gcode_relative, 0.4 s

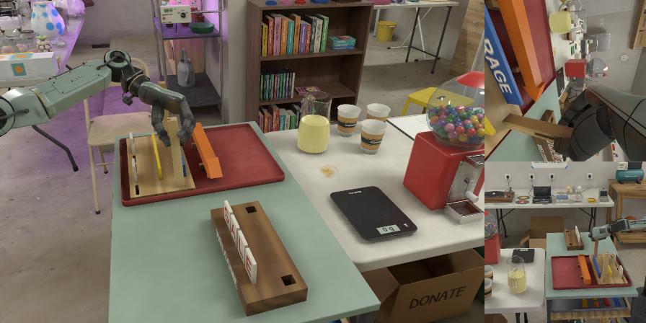R 477 -353 169, -59 -49 -64, 63 -77 0, 18, tips 20 35 149, 27 72 151, 5 72 150, -16 67 146. Base. Camera -287 -861 650, 79 33 -52, 39 -92 1

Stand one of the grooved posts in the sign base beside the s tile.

G91 G1 X0.1 Y-0.1 Z21.5 A0.0 B0.0 C0.0 S2.6
M100 (index) 0.2 -0.9 0.0
M100 (ring) -0.2 -1.3 -0.5
